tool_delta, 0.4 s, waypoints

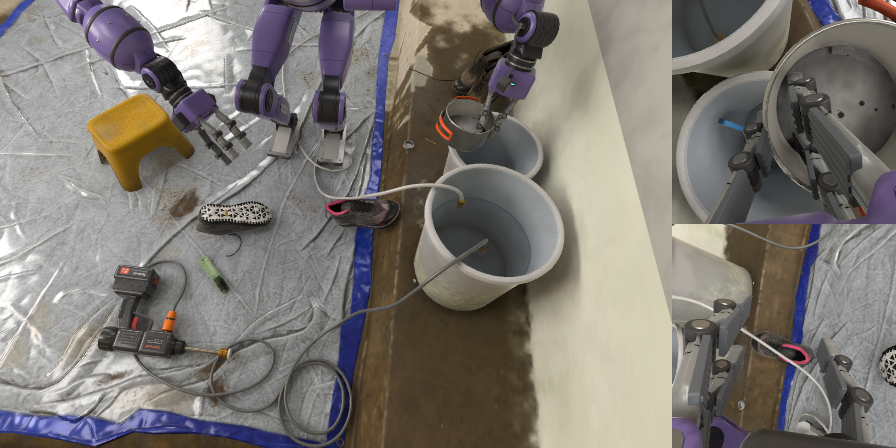R -253 836 679, 64 58 -51, -60 79 14, 70. L 412 779 726, -17 93 -31, -91 -3 42, 19. Camera 1265, 2 87 49, 100 -3 0

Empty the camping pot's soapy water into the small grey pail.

R500500500 L446443498512500467481
